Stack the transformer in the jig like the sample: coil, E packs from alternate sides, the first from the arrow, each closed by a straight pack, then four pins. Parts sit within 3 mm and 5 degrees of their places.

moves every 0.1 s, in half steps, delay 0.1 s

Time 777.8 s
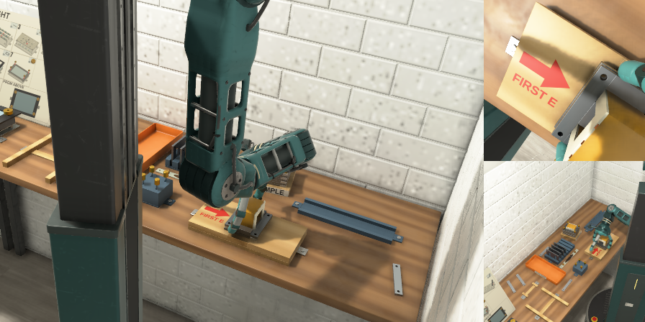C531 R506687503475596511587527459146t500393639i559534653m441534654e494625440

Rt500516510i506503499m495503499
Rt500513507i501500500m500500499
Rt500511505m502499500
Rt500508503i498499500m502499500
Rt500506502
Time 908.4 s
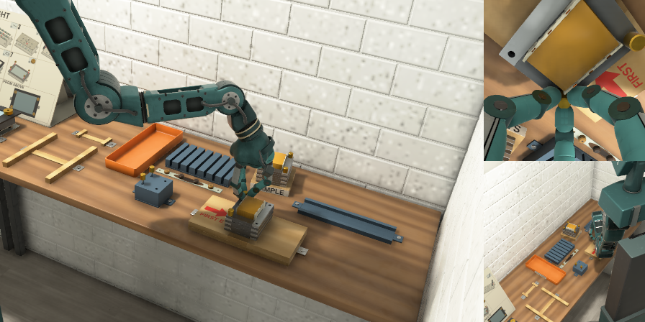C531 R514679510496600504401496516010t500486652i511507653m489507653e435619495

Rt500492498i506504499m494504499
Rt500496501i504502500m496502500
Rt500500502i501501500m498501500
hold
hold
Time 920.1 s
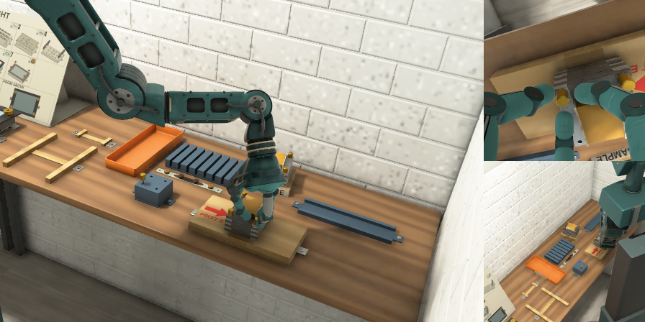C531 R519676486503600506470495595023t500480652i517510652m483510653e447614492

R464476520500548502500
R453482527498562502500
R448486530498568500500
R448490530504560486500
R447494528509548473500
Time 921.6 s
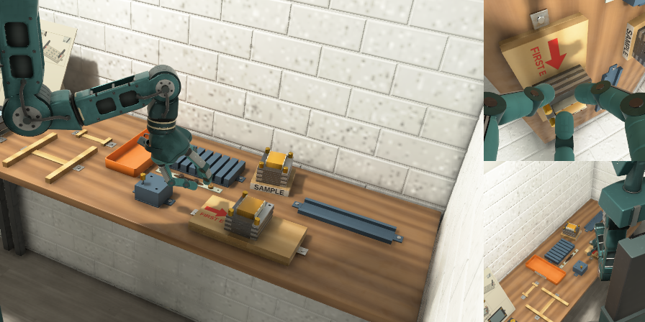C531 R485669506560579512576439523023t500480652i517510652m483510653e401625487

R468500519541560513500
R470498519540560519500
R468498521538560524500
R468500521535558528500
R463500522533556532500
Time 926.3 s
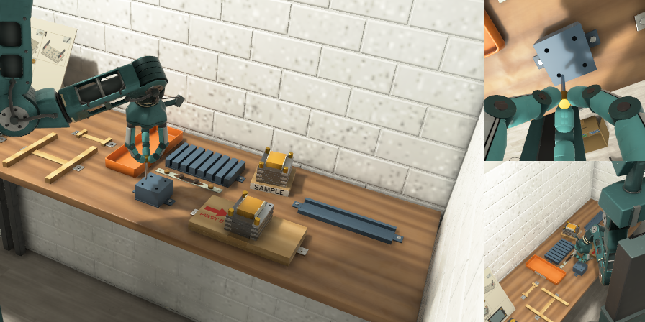C531 R460665522500600500510500400008t500488653i511506653m489506653e399624486

R604468471502558500500
R618472467502564500500
R625474466500568498500
R629478466500570498500
R627482466500570498500
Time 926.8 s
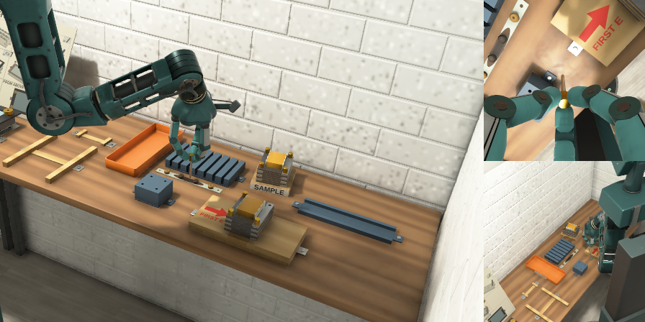C531 R491659513500600501452501412008t500488653i511506653m489506653e419624490

R620488467498566498500
R612492470498562498500
R599498475498556496500
R589504478500550496500
R579510479500544498500
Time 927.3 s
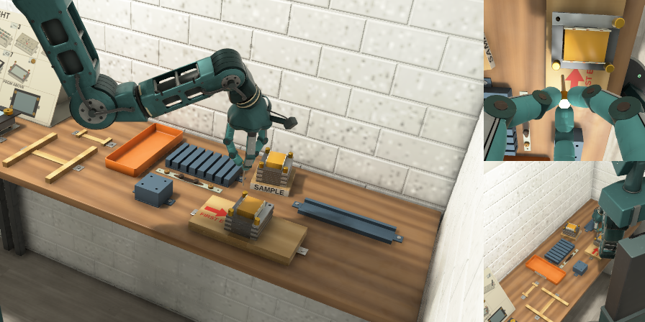C531 R516658507501600501417502444008t500488653i511506653m489506653e437619491

R570516482498538498500
R552526488498528498500
R531530493498518498500
R512520497498510498500
R502508498
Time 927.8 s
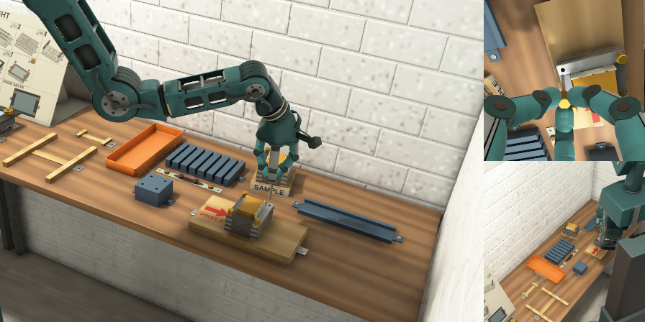C531 R528663504502600500406502465008t500488653i511506653m489506653e445615492

hold
hold
R500500502
R504504504498500504500
R506508505497500510500
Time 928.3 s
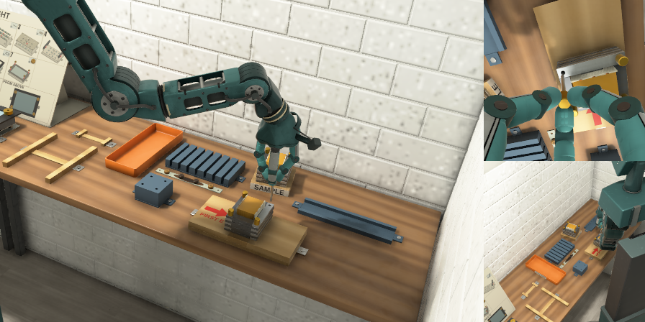C531 R528664504502600499406501465008t500488653i511506653m489506653e445615492

R504508502497500510500
R502506502
R500508502
R500506500
R500508500
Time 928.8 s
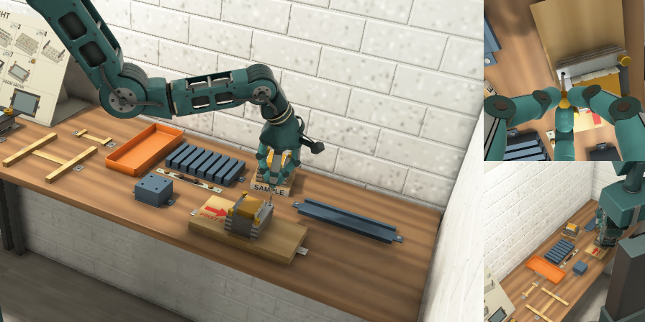C531 R529666504497600498406497465008t500488653i511506653m489506653e448613492

R500510500
R500512500
R500512500
R500512500
R500512500
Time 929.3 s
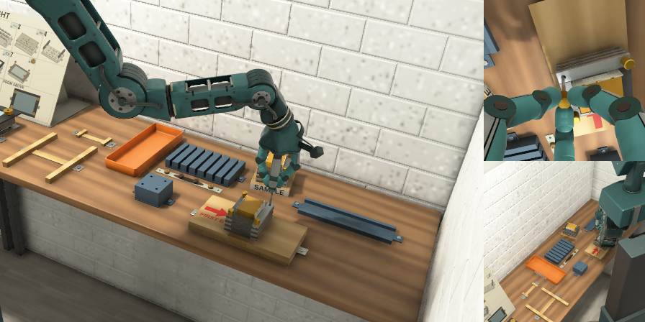C531 R529669504497600498406497465008t500488653i511506653m489506653e448614492

R500512500
R500512500
R498512500
R498512500
R500512500
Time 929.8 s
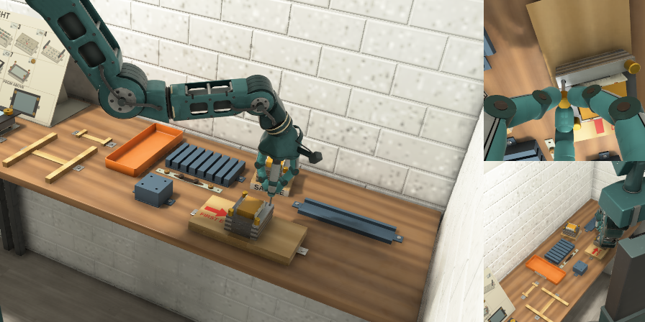C531 R529672504497600498406497465008t500488653i511506653m489506653e448614492

R500512500
R500510500
R500512500
R500512500
R500512500
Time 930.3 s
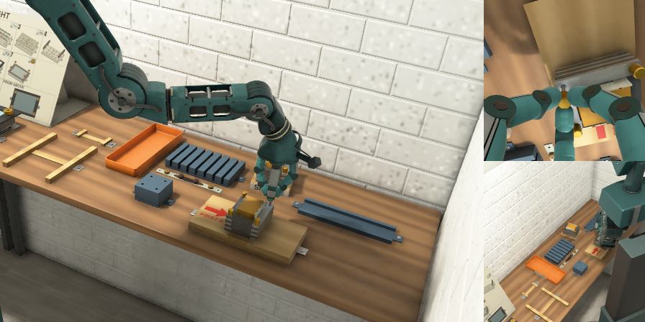C531 R529675504497600498406497465008t500488653i511506653m489506653e448614492

R500510500
R500510500
R500512500
R500512500
R500512500
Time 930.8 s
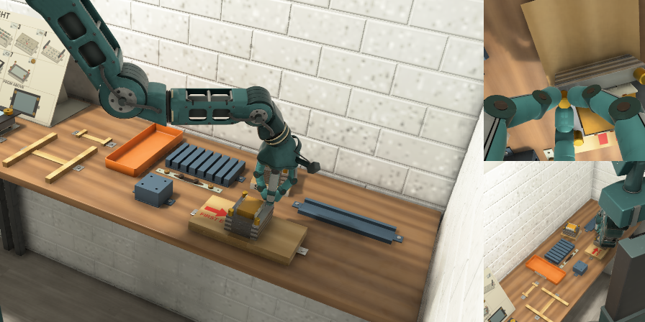C531 R529678504497600498406497465008t500488653i511506653m489506653e448613492

R500510500
hold
hold
Rt500492500i504502500m495503500
Rt500492498i506504500m494504500
Rt500492498m494504499
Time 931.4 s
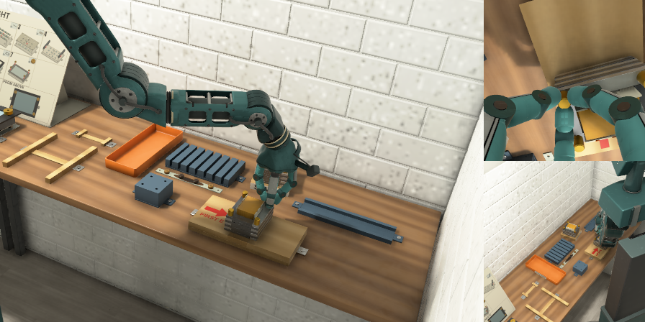C531 R529679504497600498406497465013t500484652i512507653m488507653e448613492

Rt500495500i506503500m495503500
Rt500499502i502501500m498501500
Rt500501501
Rt500502501
hold
Rt500501500i500500499
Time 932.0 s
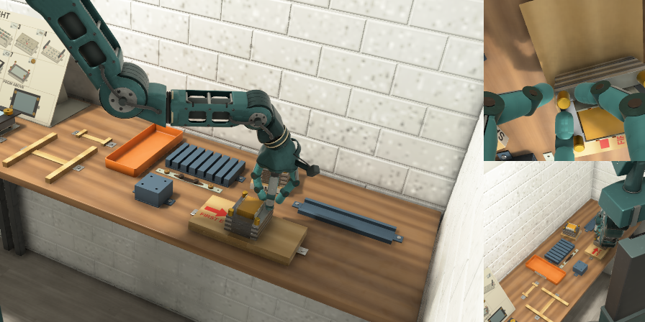C531 R529679504497600498406497465023t500480653i517510653m482510653e448613492

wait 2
R500478500t500495500i505503500m496502500
R498454500t500489500i509505500m491505500
R490438499t500485500i513508500m487508500
R478434498t500485500i514508500m486508500
R462434496
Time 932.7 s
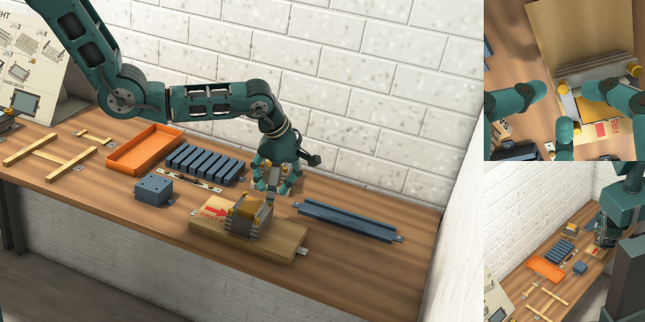C531 R527670504498600498406497465048t500467653i528516652m473516653e446615492

R448440494i505503500
R448454494
R460466496
R480482498
hold
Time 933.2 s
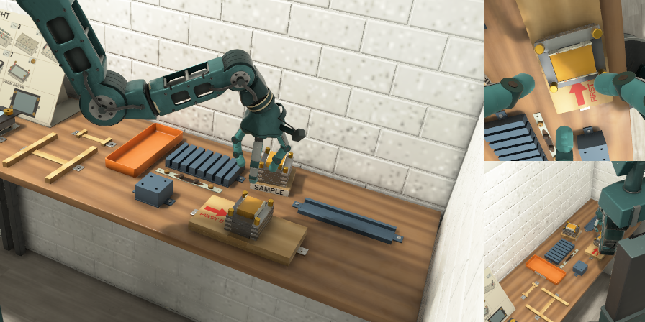C531 R516657503498600498406498465064t500460653i535520652m465520653e438618491

hold
hold
R500500500
hold
hold
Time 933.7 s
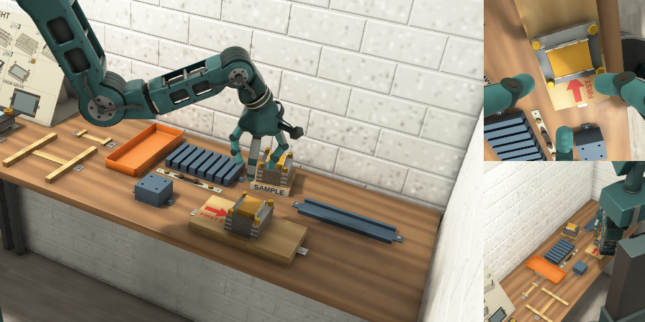C531 R516657503497600498406497465064t500460653i535520652m465520653e438618491

hold
hold
hold
hold
hold
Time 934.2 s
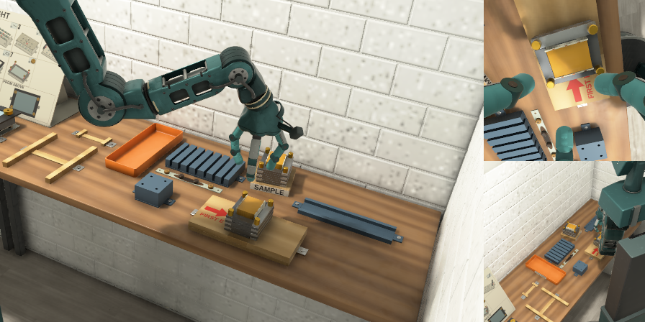C531 R516657502497600498406497465064t500460653i535520652m465520653e438618491

hold
hold
hold
hold
hold
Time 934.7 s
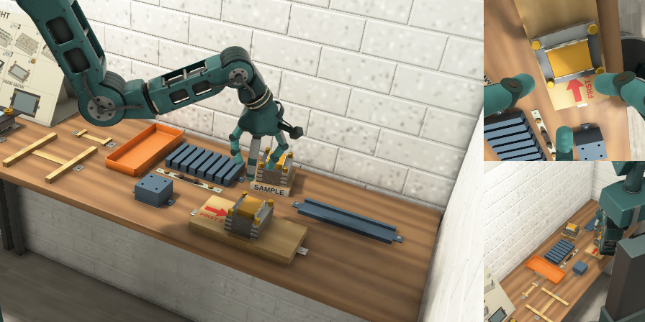C531 R516657503497600498406497465064t500460653i535520652m465520653e438618491

done
